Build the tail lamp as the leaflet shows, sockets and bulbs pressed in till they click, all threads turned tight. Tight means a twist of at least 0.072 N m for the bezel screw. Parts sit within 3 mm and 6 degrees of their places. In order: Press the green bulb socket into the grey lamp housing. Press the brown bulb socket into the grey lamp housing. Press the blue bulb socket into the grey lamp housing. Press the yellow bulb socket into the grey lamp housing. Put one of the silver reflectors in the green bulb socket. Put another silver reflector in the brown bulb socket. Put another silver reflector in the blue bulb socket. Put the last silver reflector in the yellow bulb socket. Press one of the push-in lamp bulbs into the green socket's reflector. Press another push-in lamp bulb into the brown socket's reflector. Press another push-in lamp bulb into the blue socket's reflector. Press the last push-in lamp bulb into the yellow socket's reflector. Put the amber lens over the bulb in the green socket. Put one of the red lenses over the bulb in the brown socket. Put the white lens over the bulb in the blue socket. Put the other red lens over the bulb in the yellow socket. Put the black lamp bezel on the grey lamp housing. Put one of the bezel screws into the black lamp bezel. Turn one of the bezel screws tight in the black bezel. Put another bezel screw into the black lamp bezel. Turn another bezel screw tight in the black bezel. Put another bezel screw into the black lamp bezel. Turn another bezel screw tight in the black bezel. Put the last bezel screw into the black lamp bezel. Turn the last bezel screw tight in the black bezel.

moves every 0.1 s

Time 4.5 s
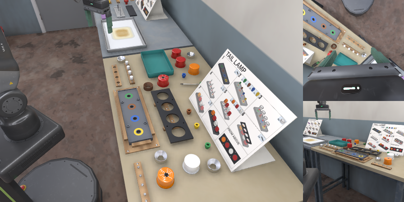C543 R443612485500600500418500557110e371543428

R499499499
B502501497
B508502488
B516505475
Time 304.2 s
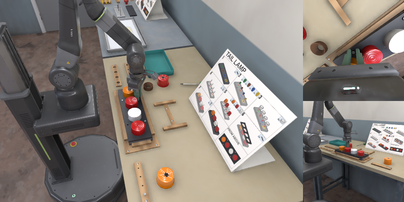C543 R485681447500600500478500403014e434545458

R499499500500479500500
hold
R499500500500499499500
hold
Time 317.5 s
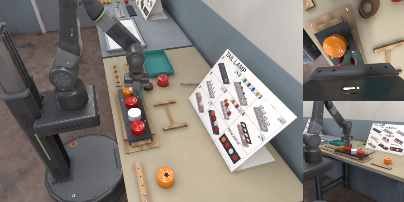C543 R484681447501600500599499511014e434545458

R499500500500444501500
R499499500500444500500
R500499500500444500500
R499500500500444500500
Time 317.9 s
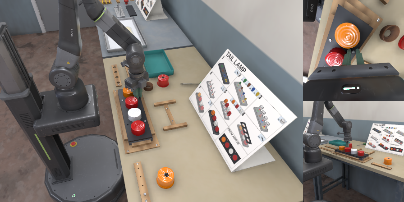C543 R484681447500600500558500581014e434545458

R499500500500444500500
R499500500500444500500
R500499500499444500500
R500500500499444500500
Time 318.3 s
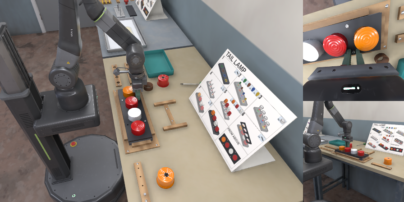C543 R484681447500600500479500598014e434545458

R499500500500444500500
R499500500500444500500
R500499500500444500500
R500499501500444500500
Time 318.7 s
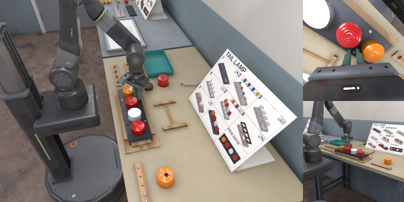C543 R484681447500600500413500550014e434545458

R500500500500444500500
R499500500499444500500
R499500500499444500500
R499499500500444500500
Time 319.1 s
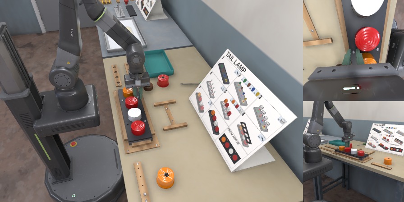C543 R484681447500600499405500469014e434545458

R500499500500444500500
R500500500500444500500
R499500500500444500500
R499500500500448500500
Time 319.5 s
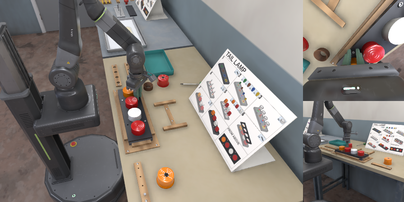C543 R484681447500600500460500409014e434545458

R499499500500467500500
R500499500500488500500
hold
R500500500500500500500
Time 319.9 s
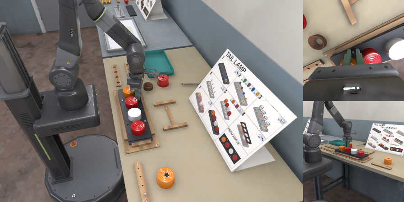C543 R485681447500600500488500401014e434545458

hold
R499500501500500500485
hold
hold
hold
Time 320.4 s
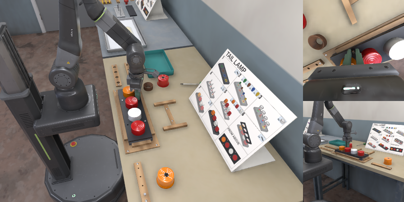C543 R484681447500600500488500401008e434545458

hold
hold
R500500500500504500500
R500500500500523500500
R500500500500544500500
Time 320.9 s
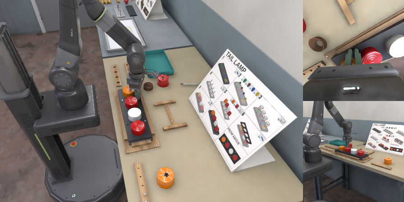C543 R484681447500600500474500403007e434545458

R499500500500554499500
R499500500500556499500
R499500500500556500500
R499500500500556500500
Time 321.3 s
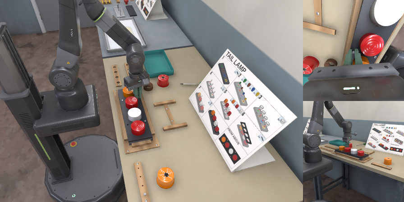C543 R484681447500600500412500453007e434545458

R499500500500556500500
R499500500500556500500
R499500500500556500500
R499500500500556500500
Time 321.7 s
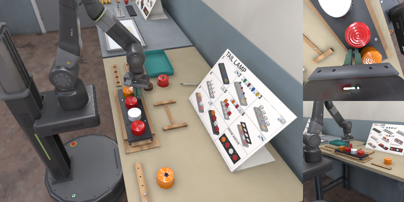C543 R484681447500600499403500524007e434545458

R499500500500556499500
R499500500500556499500
R499500500500556500500
R499500500501556500500
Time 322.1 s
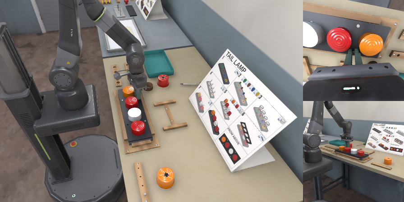C543 R484681447500600499462501593007e434545458

R499500500501556500500
R499500500500556500500
R500500501500556500500
R500500501500556500500
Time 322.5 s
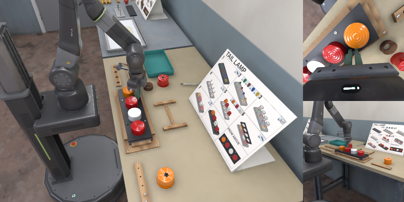C543 R484681447500600500544500590007e434545458

R500500501500556500500
R500500500500556500500
R500500500500556500500
R500500500500556499500
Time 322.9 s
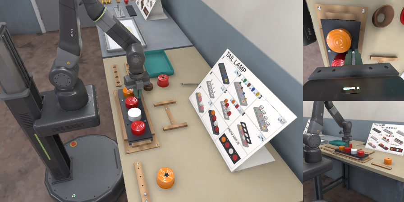C543 R484681447500600500596500528007e434545458

R500500500500556499500
R500500500500556500500
R500500500500556500500
R500500500500556499500
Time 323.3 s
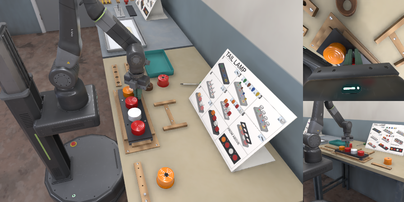C543 R484681447500600500585500447007e434545458

R500500500500557499500
R500500500500553499500
R500500500500533500500
hold
